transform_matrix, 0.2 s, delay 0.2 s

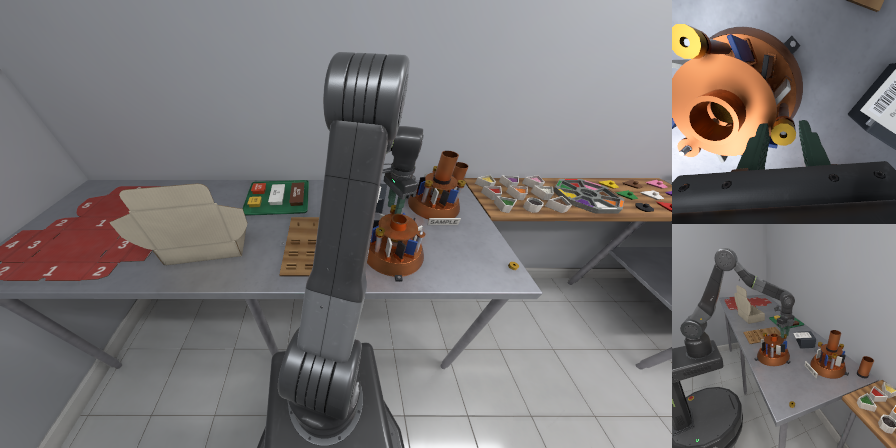R 530 -268 141, 0 1 -100, 96 27 0, 34. Base. Head -6 42. Camera -85 -10 646, 74 -7 -67, -10 -99 0
matrix: -0.273 0.962 -0.003 0.530 0.962 0.273 0.005 -0.268 0.006 -0.001 -1.000 0.141; gripper: 0.034
base: 0.000 0.000 0.000
head: -0.101 0.738

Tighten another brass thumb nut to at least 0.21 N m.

matrix: -0.701 0.713 -0.002 0.529 0.713 0.701 -0.003 -0.268 -0.001 -0.004 -1.000 0.141; gripper: 0.024
